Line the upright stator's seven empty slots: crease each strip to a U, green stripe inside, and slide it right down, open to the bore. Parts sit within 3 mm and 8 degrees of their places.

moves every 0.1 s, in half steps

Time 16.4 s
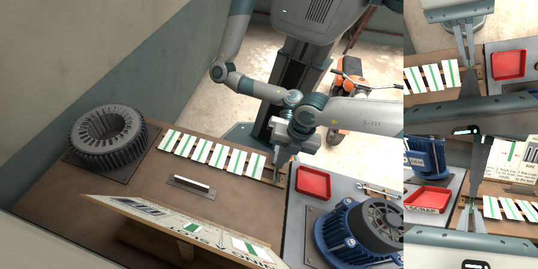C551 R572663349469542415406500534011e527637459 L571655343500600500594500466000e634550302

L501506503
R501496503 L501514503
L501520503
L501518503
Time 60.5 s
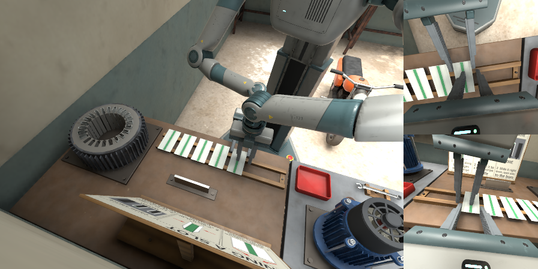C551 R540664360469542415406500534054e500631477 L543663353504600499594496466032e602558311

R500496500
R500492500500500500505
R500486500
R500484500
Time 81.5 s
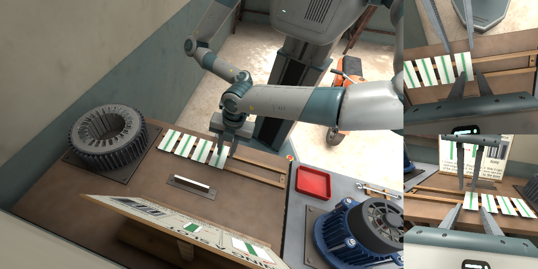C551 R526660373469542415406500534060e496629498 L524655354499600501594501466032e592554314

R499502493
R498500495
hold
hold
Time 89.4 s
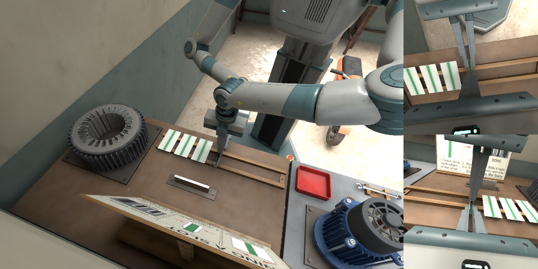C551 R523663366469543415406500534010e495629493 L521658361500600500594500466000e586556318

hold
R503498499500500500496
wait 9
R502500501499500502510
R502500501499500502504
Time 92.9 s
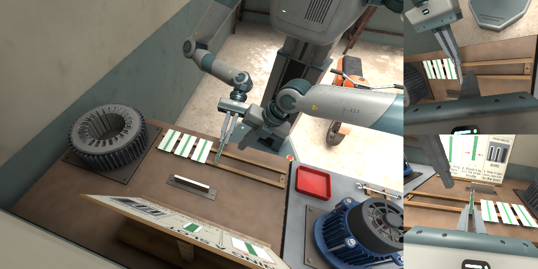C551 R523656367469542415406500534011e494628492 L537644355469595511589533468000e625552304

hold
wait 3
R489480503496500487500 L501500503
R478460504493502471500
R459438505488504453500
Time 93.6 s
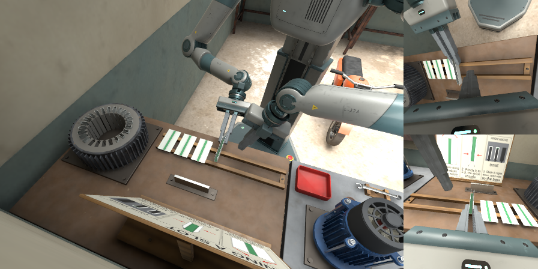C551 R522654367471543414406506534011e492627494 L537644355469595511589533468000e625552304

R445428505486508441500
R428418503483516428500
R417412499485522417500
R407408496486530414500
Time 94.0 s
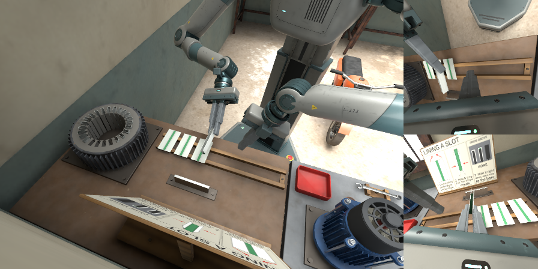C551 R511641367482545413420544539011e482619500 L537644355469595511589533468000e624552304

R398410492487536412500
R395416490488542415500
R388422486490548416500
R383428486491552418500
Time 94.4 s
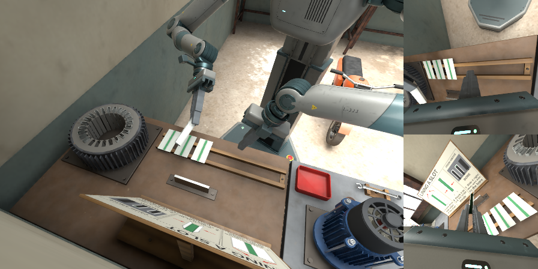C551 R493627365486547413463579549011e475611502 L537644355469595511589533468000e625552304

R380434484491554418500
R378440483492558421500
R374448481491560423500
R372452482492562426500
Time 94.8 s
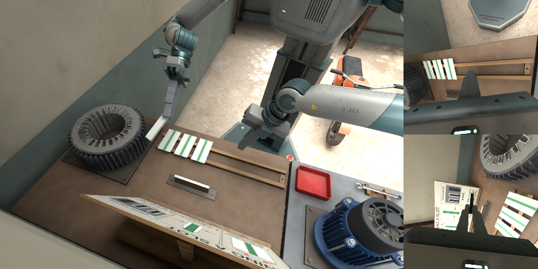C551 R472617362481551416520585548011e472609498 L537644355469595511589533468000e625552304

R368460485491562427500
R365466486490562429500
R364474488490564429500
R363482489490564429500
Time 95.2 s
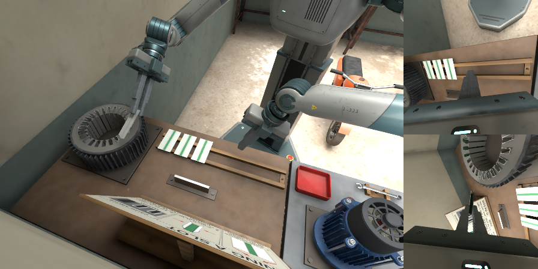C551 R449611359475557421568568527011e471608489 L537644355469595511589533468000e625552304

R364488492490564429500
R366496497490562429500
R373504501492560430500e498484422
R390512503494554438500
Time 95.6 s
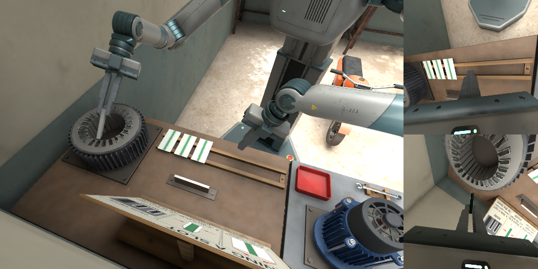C551 R425610358473564428594532494011e470606478 L537644355469595511589533468000e625552304

R410518503497548446500
R435522504498538456500
R455524504500528466500
R476520503500518479500
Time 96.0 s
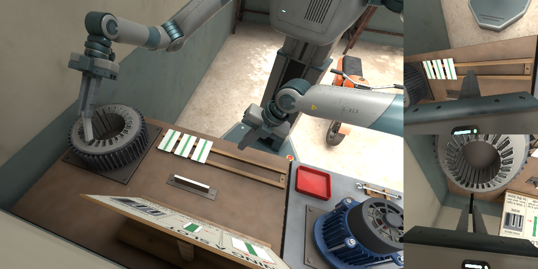C551 R412614358477570432595503470011e470603469 L537644355469595511589533468000e625552304

R490516502
R499510502
R502506501
R504504502
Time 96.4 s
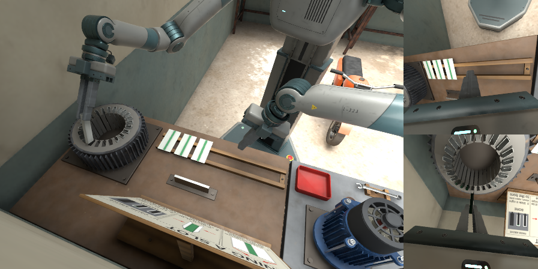C551 R411616358477571433594499467011e470603468 L537644355469595511589533468000e625552304

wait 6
R501496503
hold
hold
R504502502
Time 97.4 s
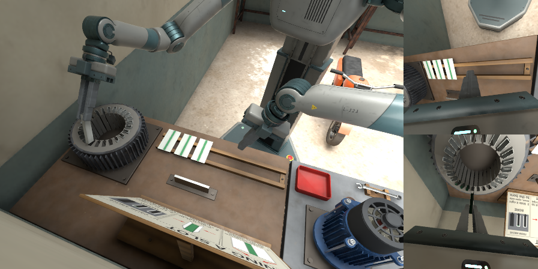C551 R411616358477571433594500467011e471603468 L537644355469595511589533468000e625552304

R504508502502500501500
R504512502504500500500
R502512501505500498500
R501510498511500497500
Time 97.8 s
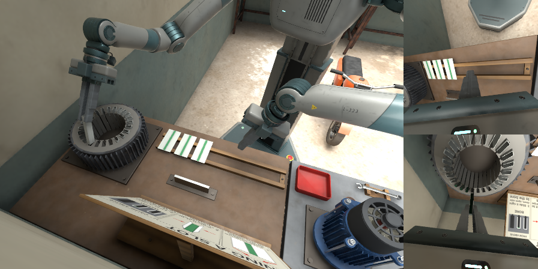C551 R411618358477572435594500467011e471604467 L537644355469595511589533468000e625552304

R499510493517500493500
R496510482525500491500
R495512475533500488500
R494522472535500489500
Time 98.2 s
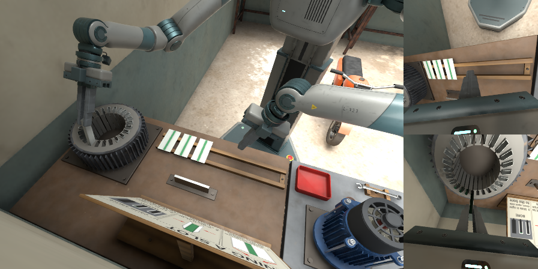C551 R410621356481581444594500467011e468597459 L537644355469595511589533468000e625552304

R494530477532500490500
R497544485524500492500
R498550490
R499552497
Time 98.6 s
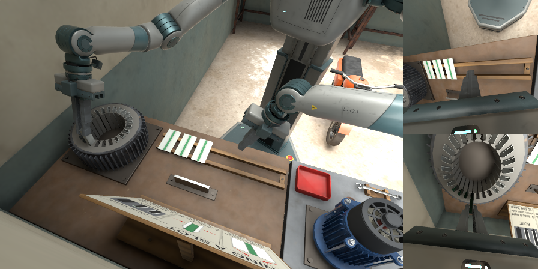C551 R409628352485589458594500467011e468588448 L537644355469595511589533468000e625552304

R502548501
R501536503497500501500
R503524504495500502500
R502510501
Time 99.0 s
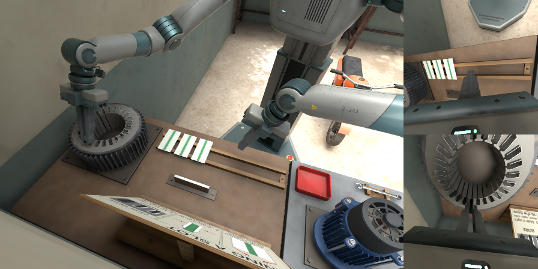C551 R409635352485589457594500467011e469591448 L537644355469595511589533468000e625552304

hold
hold
hold
hold
R501498503500500500506
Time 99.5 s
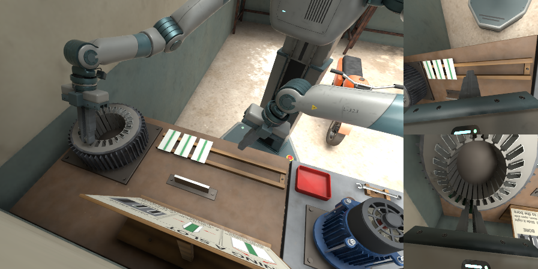C551 R409636352485589456594500467011e470592449 L537644355469595511589533468000e625552304

hold
hold
hold
R502494501
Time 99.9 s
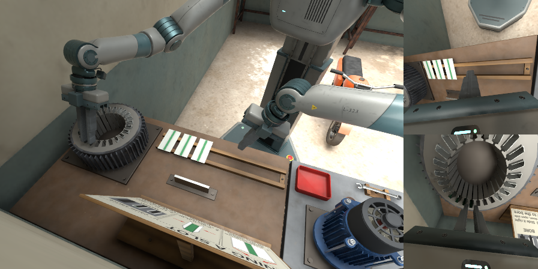C551 R409636352485589456594500467017e470592449 L537644355469595511589533468000e625552304

R504492502
R504490502
hold
hold
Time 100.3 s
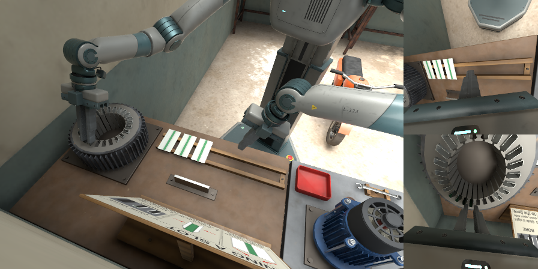C551 R409635352485589456594500467017e469592449 L537644355469595511589533468000e625552304

hold
hold
R504494509500500500483
R508494515
R508496520
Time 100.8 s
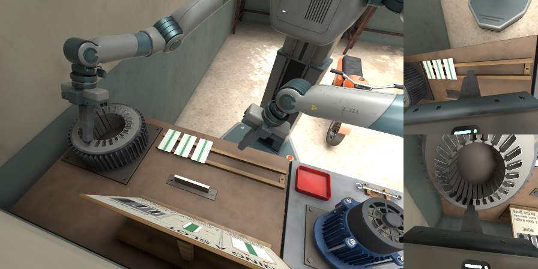C551 R409634353485589456594500467000e469592450 L537644355469595511589533468000e625552304

R508502520
R504510513
R504518509
R502516501
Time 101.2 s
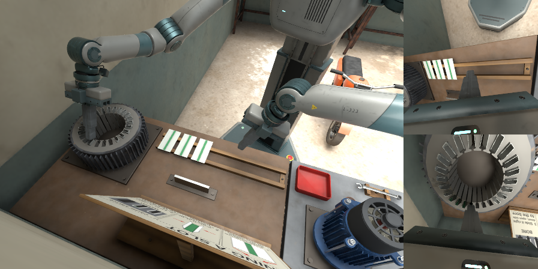C551 R410636355485589456594500467000e469594452 L537644355469595511589533468000e625552304

R500508496
hold
hold
hold
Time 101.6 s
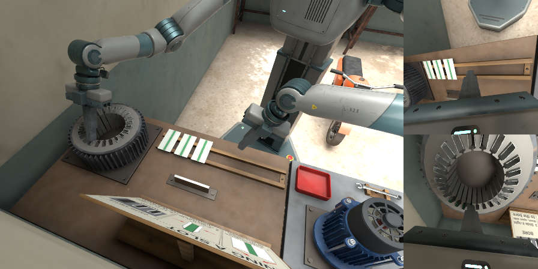C551 R410637355485589457594500467000e470594452 L537644355469595511589533468000e625552304

R501498498
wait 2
R501490498
R501480498499498502500
R507466499499490506500
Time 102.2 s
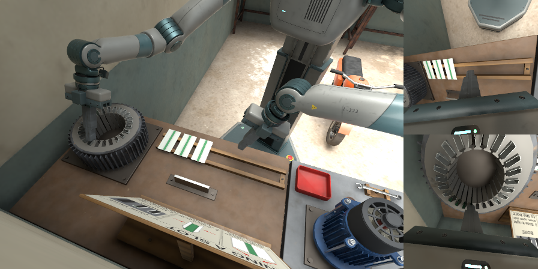C551 R410636354485589457594500467000e470594451 L537644355469595511589533468000e625552304

R516454504500480509500
R537448508499464515500
R554448513499450524500
R580460519497434532500
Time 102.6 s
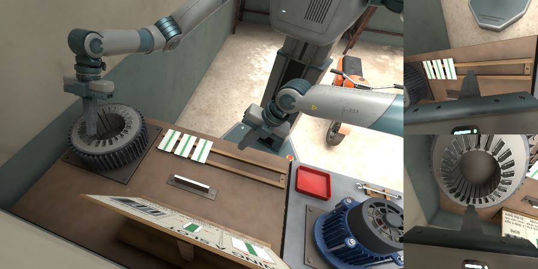C551 R414629355485587454598508484000e468594456 L537644355469595511589533468000e625552304

R597470526496422538500
R613484534495414545500
R621494541494412551510
R623504544492412554507
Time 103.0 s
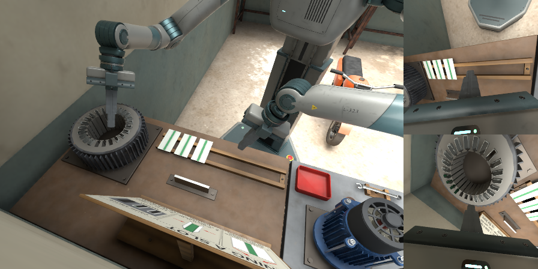C551 R431625360487583445590533528009e468601472 L537644355469595511589533468000e625552304

R624512547491412556505
R622518548489414560500
R621524550488418561508
R621530550488422566500
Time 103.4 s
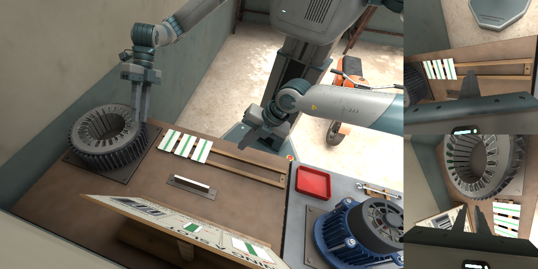C551 R452628368489575435550561562022e469606492 L537644355469595511589533468000e625552304

R621534550489424569509
R621538550487428572500
R618540546488430575510 L497498501500500500510
R617544543489436578500e537518580 L485498503499500497507
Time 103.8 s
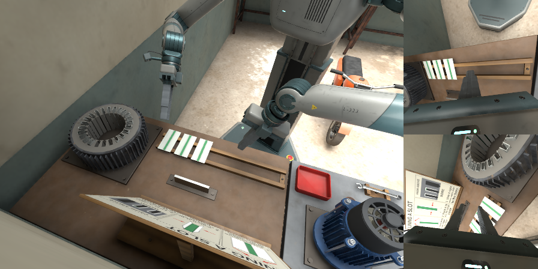C551 R472634377489566425492574566041e473607510 L537644355469595511589533468010e624552304

R616548538489440582510e546526567 L464500508497500494500
R614554533491446586500e558540553 L437502512495500488509
R612558527492450588508e566548542 L412506517494500486520
R607560515497458588500 L399512520492500480500
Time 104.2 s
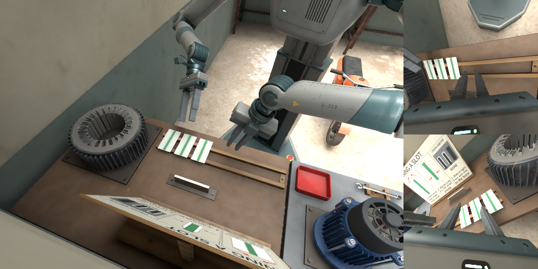C551 R491643382485555418437559551059e482613521 L528645356475596509591527467024e612551306

R600562507498466589500 L399520520491500477508
R584560494502474582500 L412526517491500475500
R568556486505482573500 L430534513490500477500
R546546477506488557500 L451538511491500477500
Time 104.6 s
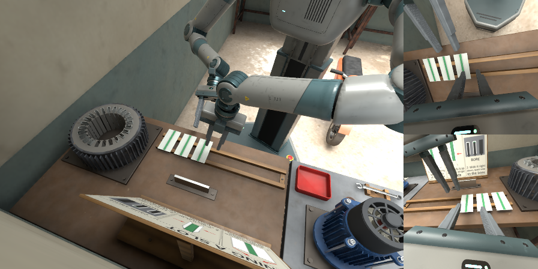C551 R506654383475545414409519537059e495624521 L512649359489599505593512466032e588553316

R529538475506492544500 L472538506492500480500e423518552
R512526477504496527500 L487532502494500486500e449510537
R502516483 L496522500494500490500e469508524
R499508488 L500514500e484508514
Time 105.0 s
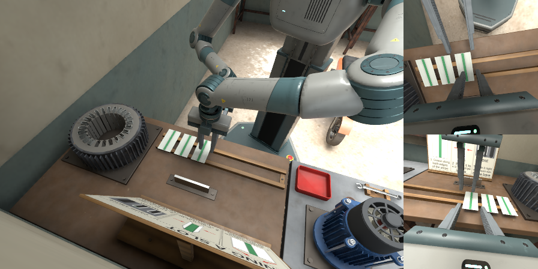C551 R509660379469542415406500534059e501629516 L508655360499600501594501466032e578555323

R499504493 L502504501
R500500496
hold
R501498498
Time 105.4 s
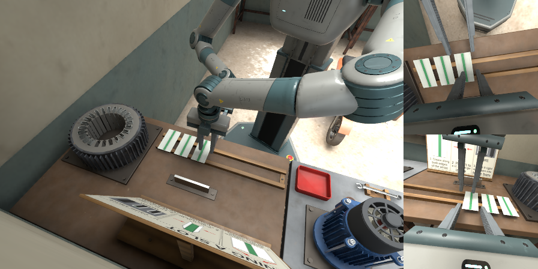C551 R508660378469542415406500534059e501629515 L508656360500600500594500466032e577555324

hold
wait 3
R503500499 L504498497
hold
hold
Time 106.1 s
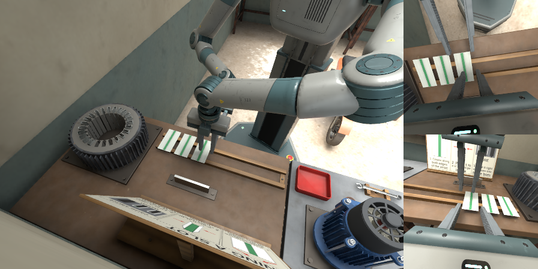C551 R508661377469542415406500534059e501629515 L508656359500600500594500466032e577555324

hold
R499504493 L511514522498500495500
R497510485 L521530538497502489500
R492514476 L520540540
R493514474 L513536523
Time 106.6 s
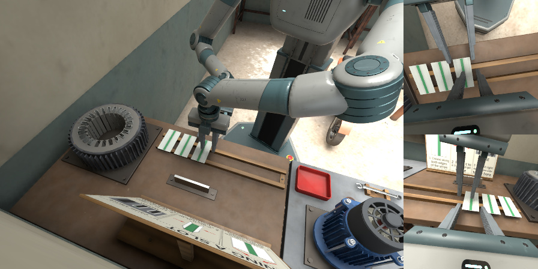C551 R508662375469542415406500534059e502630513 L510660364504600499594495465032e574558327

R493512478 L508526506
R498506486 L506518501
R499502493 L504510500
hold
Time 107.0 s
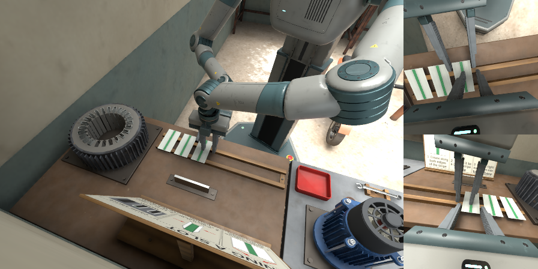C551 R507664372469542415406500534059e502630510 L510663365505600499594495465032e574560327

hold
R501498498500500500495
hold
R503498499500500500495
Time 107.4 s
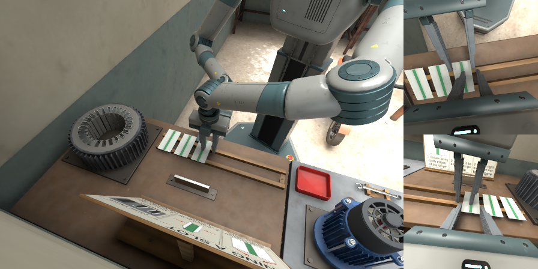C551 R507664372469542415406500534054e501630510 L510663365504600499594495465032e574560327

hold
R503498499500500500495
R502496501
R502492501
R502486501
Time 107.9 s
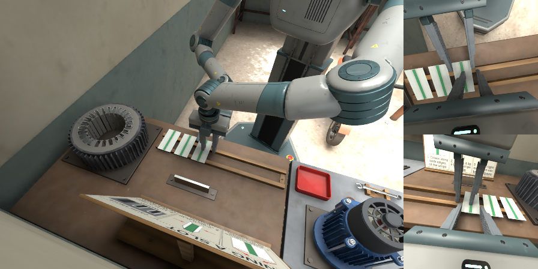C551 R507664372469542415406500534053e501630510 L510663365504600499594495465032e574560327

R502484501
R502482501
R502484501500500500495
R502484501
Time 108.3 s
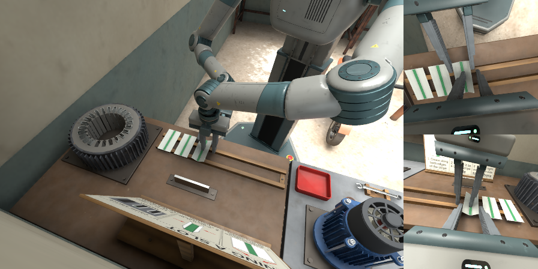C551 R507661372469542415406500534046e500630510 L510663365504600499594496465032e574560327

R500490500500500500495
hold
R500500500500500500497
hold
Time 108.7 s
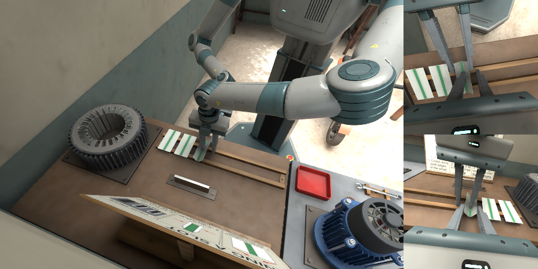C551 R507660372470542415406500534038e500629510 L510663365504600499594496465032e574560327

hold
hold
hold
L502498501500500500500
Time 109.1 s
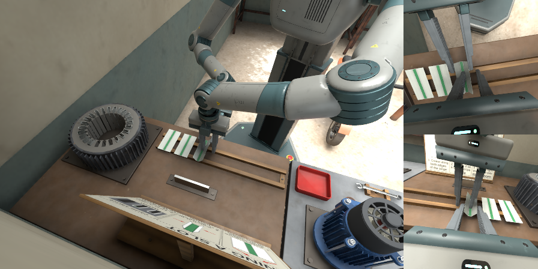C551 R507660372470542414406500534038e500629510 L510663365504600499594496465032e574560327

hold
hold
hold
hold
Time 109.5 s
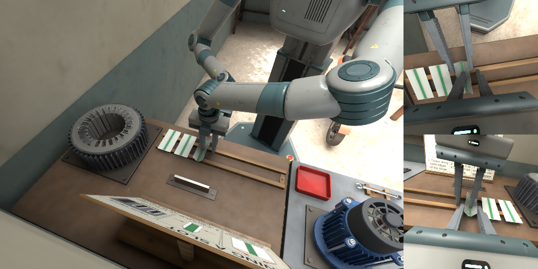C551 R507660372470542415406500534038e500629510 L510663365504600499594496465032e574560327

R503506499500500500504 L504504500
R503512499 L507506499498498499500
R503520499
R502520501 L505502498
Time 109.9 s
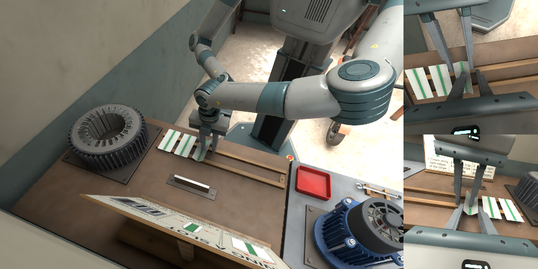C551 R506662372469542415406500534043e500630510 L510663365504600498594496466032e574560327

R504516500500500500497 L504492500
L503478499
R503502499 L502462501
R501498498500500500492 L499452502500500500492
